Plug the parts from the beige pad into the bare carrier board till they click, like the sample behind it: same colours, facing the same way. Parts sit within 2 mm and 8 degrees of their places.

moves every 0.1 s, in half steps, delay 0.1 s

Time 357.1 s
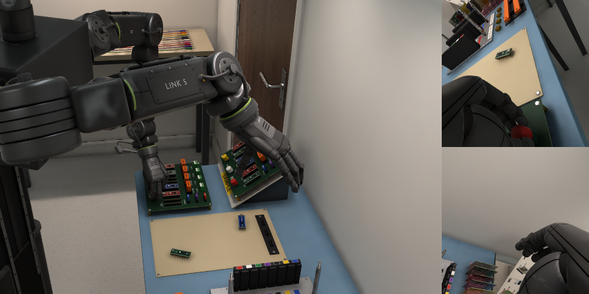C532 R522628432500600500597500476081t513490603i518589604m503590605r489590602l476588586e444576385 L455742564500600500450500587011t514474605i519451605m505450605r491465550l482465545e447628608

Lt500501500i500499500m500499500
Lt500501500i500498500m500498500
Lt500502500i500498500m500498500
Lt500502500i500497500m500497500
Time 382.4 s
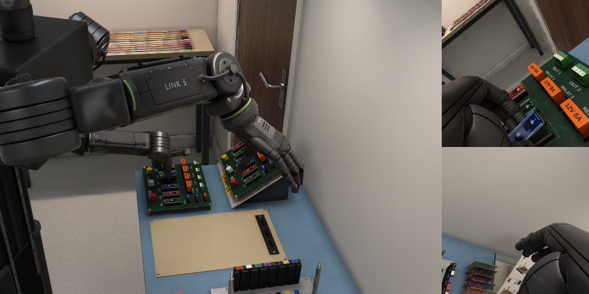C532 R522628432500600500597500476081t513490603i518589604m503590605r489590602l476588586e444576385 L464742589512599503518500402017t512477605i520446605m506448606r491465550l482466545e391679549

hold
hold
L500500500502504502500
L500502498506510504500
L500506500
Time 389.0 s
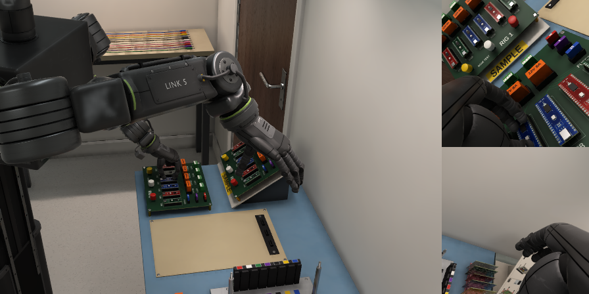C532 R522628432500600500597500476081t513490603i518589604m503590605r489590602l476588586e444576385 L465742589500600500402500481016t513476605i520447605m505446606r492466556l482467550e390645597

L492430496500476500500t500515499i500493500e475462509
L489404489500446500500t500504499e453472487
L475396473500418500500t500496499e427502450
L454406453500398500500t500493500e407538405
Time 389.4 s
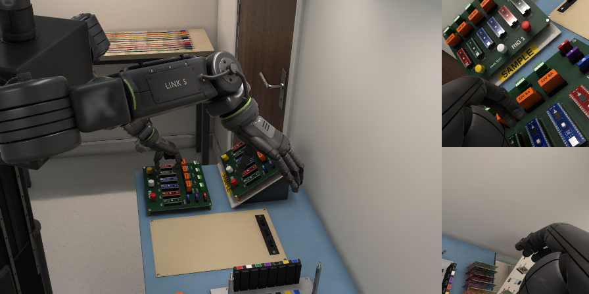C532 R522628432500600500597500476081t513490603i518589604m503590605r489590602l476588586e445576385 L464731588500600500406500465036t512488605i520440605m505439605r492466556l482467550e383641595

L437430436500394500500e409566373
L430456430500400500500e418580345
L439478439500422500500e444570361
L462492460500452500500e467546404
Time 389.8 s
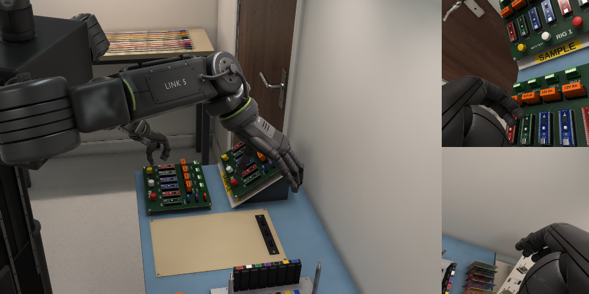C532 R522628432500600500597500476081t513490603i518589604m503590605r489590602l476588586e445576385 L455721579500600500439500421030t512482605i520439605m505439605r492466556l482467550e370651574

hold
hold
hold
hold
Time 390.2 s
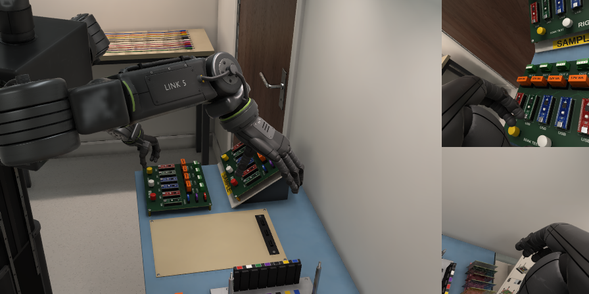C532 R522628432500600500597500476081t513490603i518589604m503590605r489590602l476588586e445576385 L452720575500600500451500413030t512482605i520439605m505439605r492466556l482467550e368654568

hold
hold
hold
hold
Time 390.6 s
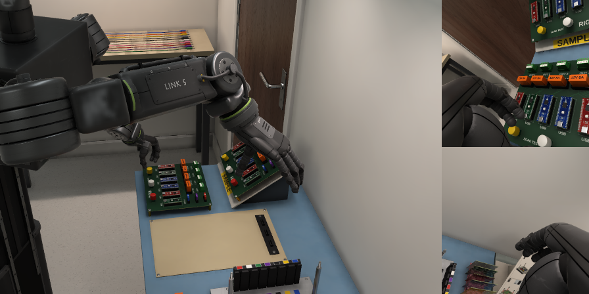C532 R522628432500600500597500476081t513490603i518589604m503590605r489590602l476588586e445576385 L451720575500600500451500413030t512482605i520439605m505439605r492466556l482467550e368654568

hold
hold
hold
hold
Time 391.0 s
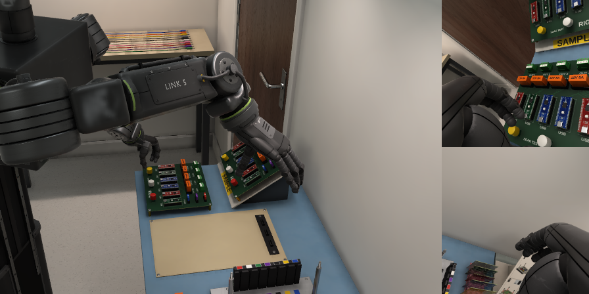C532 R522628432500600500597500476081t513490603i518589604m503590605r489590602l476588586e445576385 L451720575500600500451500413030t512482605i520439605m505439605r492466556l482467550e368654568

hold
hold
hold
hold
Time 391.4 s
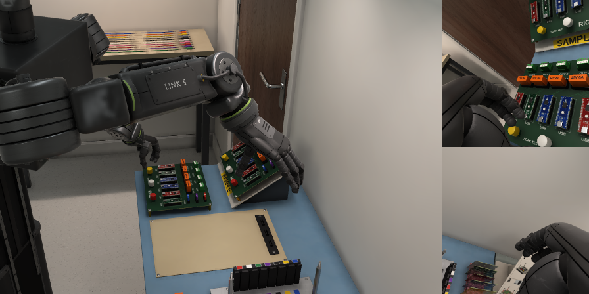C532 R522628432500600500597500476081t513490603i518589604m503590605r489590602l476588586e445576385 L451720575500600500451500413030t512482605i520439605m505439605r492466556l482467550e368654568

done
